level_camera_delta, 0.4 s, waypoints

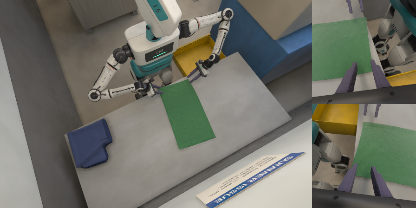R 4 1295 575, 58 79 23, 37 -1 -93, 40. L 252 1295 674, -58 79 -23, -36 1 93, 40. Base. Camera 2154, -2 94 33, 100 2 0

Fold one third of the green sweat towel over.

R515538506501501500500 L485536494500499500500 B500500500
